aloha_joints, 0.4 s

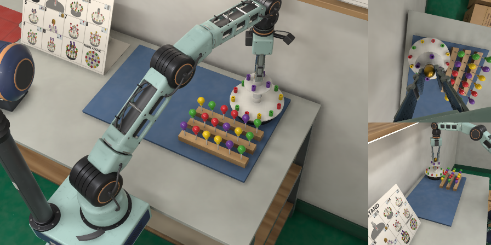R joints 15 51 -5 44 4 85 45, 652 -187 200, -1 1 -100, -90 -44 0, 28. Torso joints 305. Base. Camera -441 -613 1421, 51 35 -78, 50 -87 -6
[0.262, 0.894, -0.084, 0.775, 0.073, 1.486, 0.792, 0.21, 0.305, 0.000, 0.000, 0.000]

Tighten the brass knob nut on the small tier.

[0.202, 0.908, -0.239, 0.762, 0.185, 1.491, 1.614, 0.17, 0.305, 0.000, 0.000, 0.000]
